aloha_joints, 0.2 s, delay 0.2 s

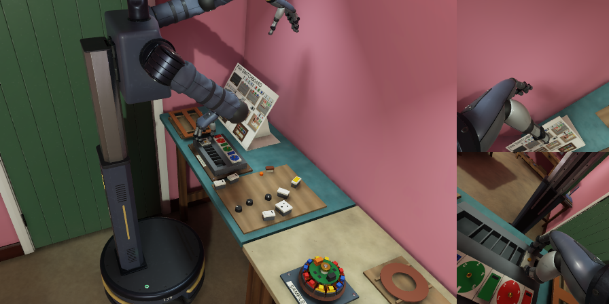R joints 51 6 -93 75 89 -87 -111, 308 29 866, 0 0 -100, -100 -2 0, 26, tips 15 26 124, 24 67 125, 6 68 125, -10 40 66, -21 39 59. L joints 103 1 -69 68 60 -98 61, 606 -65 1372, 0 0 -100, -100 0 0, 96, tips 15 12 123, 21 -106 124, 4 -106 125, -13 -107 122, -28 -104 102. Torso joints 861. Base. Camera -242 -1384 1853, 35 74 -57, 91 -41 3
[1.792, 0.014, -1.210, 1.193, 1.042, -1.714, 1.062, 1.00, 0.015, 0.012, 0.123, 0.021, -0.106, 0.124, 0.004, -0.106, 0.125, -0.013, -0.107, 0.122, -0.028, -0.104, 0.102, 0.887, 0.098, -1.623, 1.317, 1.548, -1.519, -1.935, 0.28, 0.015, 0.026, 0.124, 0.024, 0.067, 0.125, 0.006, 0.068, 0.125, -0.010, 0.040, 0.066, -0.021, 0.039, 0.059, 0.861, 0.000, 0.000, 0.000]

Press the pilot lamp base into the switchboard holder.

[1.791, 0.014, -1.210, 1.182, 1.042, -1.708, 1.053, 1.00, 0.015, 0.012, 0.123, 0.021, -0.106, 0.124, 0.004, -0.106, 0.125, -0.013, -0.107, 0.122, -0.028, -0.104, 0.102, 0.867, 0.081, -1.631, 1.262, 1.535, -1.503, -1.971, 0.27, 0.015, 0.030, 0.124, 0.023, 0.068, 0.125, 0.006, 0.067, 0.125, -0.010, 0.040, 0.066, -0.021, 0.039, 0.059, 0.860, 0.000, 0.000, 0.000]
